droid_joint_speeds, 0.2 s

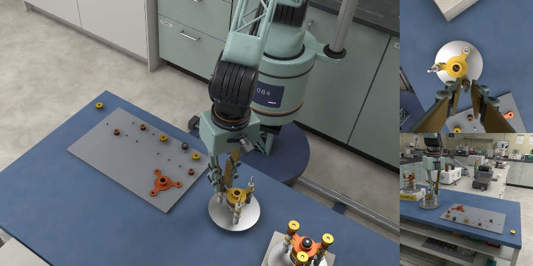R joints -1 34 94 0 52 -43, 829 12 976, 0 0 -100, 69 -72 0, 22. Torso joints 27. Base. Camera 1555 172 1939, -65 -21 -73, -34 94 4

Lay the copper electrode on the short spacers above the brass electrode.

[0.02, -0.14, -0.17, 0.00, 0.31, 0.06, 0.87, 0.000, 0.000, 0.000, 0.00]
